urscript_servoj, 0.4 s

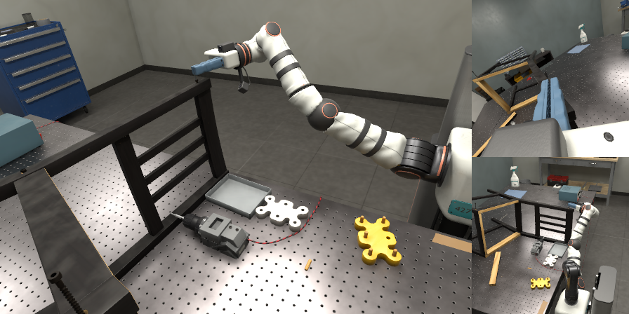R joints 141 59 43 14 -91 -36, 245 -704 362, 90 -44 -4, -44 -89 -14, 3. Torso joints 489. Camera 876 -182 627, -68 -47 -56, -51 86 -10
servoj([2.4628, 1.0360, 0.7431, 0.2401, -1.5830, -0.6288])
rq_move(248)
set_torso([0.489])

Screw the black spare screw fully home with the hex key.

servoj([2.1295, 1.0545, 1.0086, 0.1963, -1.5718, -0.3940])
rq_move(255)
